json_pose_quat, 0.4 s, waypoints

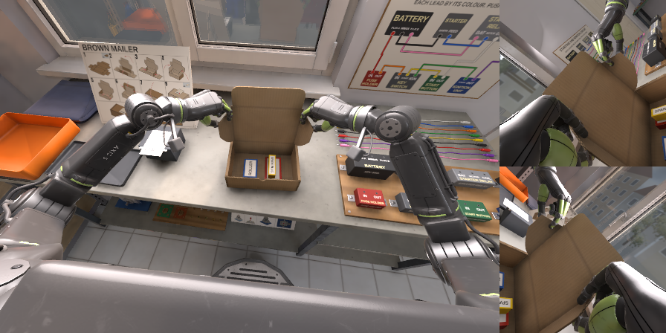R 529 -122 191, 41 28 -87, 45 76 46, 5, tips 12 32 124, 16 61 125, 7 44 67, -10 41 59, -21 40 54. L 522 126 190, 43 -30 -85, -44 76 -48, 7, tips 13 -30 124, 16 -61 124, 7 -43 70, -10 -41 62, -21 -40 56. Base. Head 6 56. Camera 93 7 591, 56 6 -83, 10 -100 0
{"right": {"position": [0.529, -0.122, 0.191], "rotation": [0.160, 0.279, 0.926, 0.200], "gripper": 0.005, "thumb": [0.012, 0.032, 0.124], "index": [0.016, 0.061, 0.125], "middle": [0.007, 0.044, 0.067], "ring": [-0.010, 0.041, 0.059], "little": [-0.021, 0.040, 0.054]}, "left": {"position": [0.522, 0.126, 0.190], "rotation": [0.168, -0.277, 0.922, -0.211], "gripper": 0.007, "thumb": [0.013, -0.030, 0.124], "index": [0.016, -0.061, 0.124], "middle": [0.007, -0.043, 0.070], "ring": [-0.010, -0.041, 0.062], "little": [-0.021, -0.040, 0.056]}, "base": [0.000, 0.000, 0.000], "head": [0.099, 0.974]}

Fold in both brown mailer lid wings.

{"right": {"position": [0.527, -0.115, 0.190], "rotation": [0.157, 0.354, 0.903, 0.189], "gripper": 0.006, "thumb": [0.015, 0.031, 0.124], "index": [0.015, 0.062, 0.125], "middle": [0.007, 0.043, 0.071], "ring": [-0.010, 0.041, 0.063], "little": [-0.021, 0.040, 0.057]}, "left": {"position": [0.521, 0.120, 0.191], "rotation": [0.167, -0.352, 0.899, -0.201], "gripper": 0.002, "thumb": [0.015, -0.035, 0.123], "middle": [0.007, -0.043, 0.067], "ring": [-0.010, -0.042, 0.060], "little": [-0.021, -0.041, 0.054]}, "head": [0.101, 0.974]}
